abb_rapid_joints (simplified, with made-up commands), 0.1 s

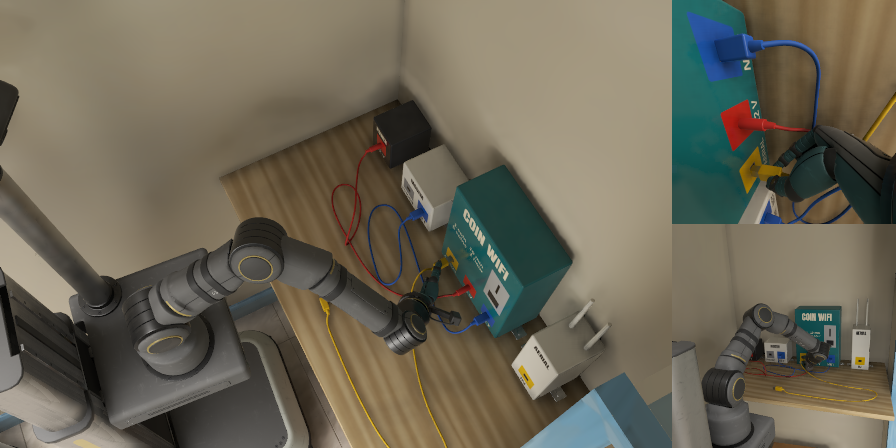R joints -1 48 -34 92 90 69 58, 601 -60 884, 69 72 -2, -4 1 -100, 3, tips 13 27 104, 15 47 106, 5 38 52. Torso joints 494. Base. Camera 251 -518 2254, 13 41 -90, 93 -37 -4
MoveAbsJ [-1.1,47.9,-34.4,92.0,90.0,69.1,58.2], v10, fine, tool0;
g_MoveTo 2.8;
Set_thumb [12.6,27.0,104.3];
Set_index [15.2,47.0,105.9];
Set_middle [5.3,37.7,52.5];
Set_torso [493.7];
Set_base [0.0,0.0,0.0];

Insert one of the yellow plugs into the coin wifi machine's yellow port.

MoveAbsJ [-1.2,48.4,-34.1,91.3,90.3,68.7,58.5], v30, fine, tool0;
g_MoveTo 0.0;
Set_thumb [13.7,39.9,100.0];
Set_index [15.9,32.6,100.1];
Set_middle [5.3,37.7,53.2];
